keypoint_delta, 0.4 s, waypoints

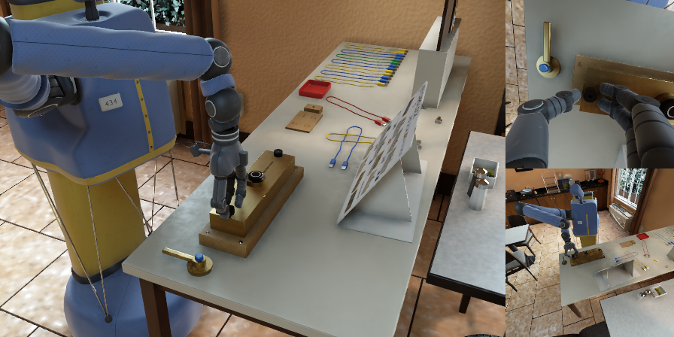R -67 706 986, 0 100 0, 32 0 95, 31, tips 0 -27 176, 15 26 178, -15 26 178. Base. Camera 816, -1 52 85, 100 1 0

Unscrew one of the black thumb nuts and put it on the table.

R499500501466501522533501477t500499500i500500500m500501500 B500500500
